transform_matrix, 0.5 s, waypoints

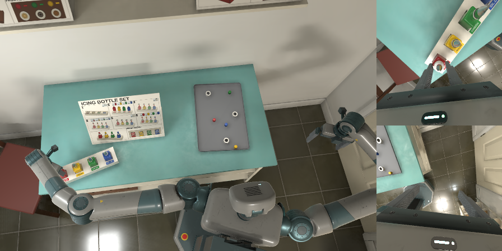R 480 -319 320, 0 0 -100, 0 -100 0, 128. L 36 927 104, 0 0 -100, -15 -99 0, 41. Base. Camera -121 212 1659, 36 8 -93, 27 -96 2
right matrix: 1.000 0.000 -0.002 0.480 0.000 -1.000 -0.001 -0.319 -0.002 0.001 -1.000 0.320; gripper: 0.128
left matrix: 0.989 -0.148 -0.005 0.036 -0.148 -0.989 -0.001 0.927 -0.004 0.002 -1.000 0.104; gripper: 0.041
base: 0.000 0.000 0.000

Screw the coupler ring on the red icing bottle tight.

right matrix: 1.000 0.000 -0.001 0.480 0.000 -1.000 0.000 -0.319 -0.001 0.000 -1.000 0.320
left matrix: 0.969 -0.246 -0.007 0.036 -0.246 -0.969 -0.003 0.926 -0.006 0.004 -1.000 0.104; gripper: 0.024
base: 0.001 0.000 0.000
